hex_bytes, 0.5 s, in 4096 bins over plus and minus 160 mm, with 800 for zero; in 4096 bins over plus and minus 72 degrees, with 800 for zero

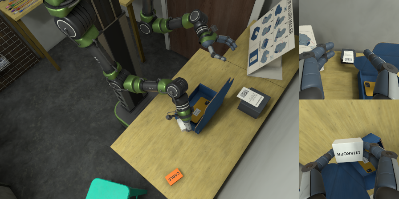R 35 985 425, 0 100 -1, -34 1 94, 58, tips 0 -39 145, 12 36 147, -12 36 147. L 265 796 693, 74 24 -63, -65 0 -76, 70, tips 0 44 146, 12 -43 147, -12 -43 147. Base. Camera 1913, -12 86 50, 99 14 0

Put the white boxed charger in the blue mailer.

3CA9F69EC7FE80158EA768008008008008008008008008007FE7F680280080080070B800800800800800800800800800800800800
